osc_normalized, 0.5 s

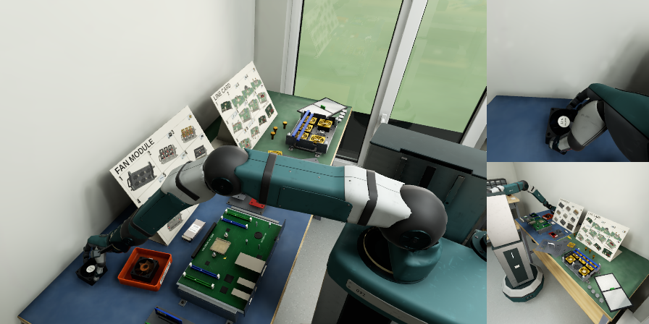R 343 -700 16, 50 -14 -85, -26 -97 0, 41, tips 15 8 125, 15 83 126, 6 45 63. Base. Camera 558 -36 832, -66 -43 -62, -55 84 0

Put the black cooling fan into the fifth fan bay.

[-0.001, -0.001, 0.067, 0.006, 0.020, 0.024, -0.04, -0.001, -0.055, 0.000, -0.001, 0.076, -0.001, 0.000, -0.010, 0.035, 0.000, 0.000, 0.000]
